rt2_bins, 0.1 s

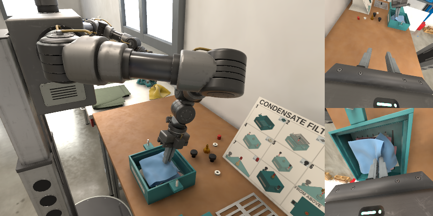R 344 -269 892, -31 -3 -95, 95 9 -31, 4. L 487 240 1015, -2 -85 -53, -100 1 1, 40. Base. Camera 81 -813 1454, 36 80 -48, 91 -41 0

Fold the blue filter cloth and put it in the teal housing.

0 128 128 128 128 128 128 249 128 128 128 128 128 128 162 128 128 128
